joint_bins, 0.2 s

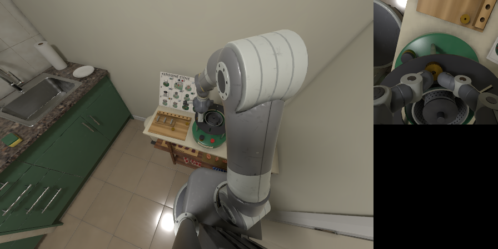R joints -42 22 -20 116 -3 50 -9, 496 203 1053, 3 1 -100, 98 21 3, 5, tips 0 -16 172, 30 113 167, 0 13 175, -30 113 166. Torso joints 853. Base. Camera 8 172 1708, 53 12 -84, 23 -97 0

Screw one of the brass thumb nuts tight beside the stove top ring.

128 128 128 128 128 128 128 60 128 121 129 128 128 128 128 137 130 128 129 126 128 128 128 128
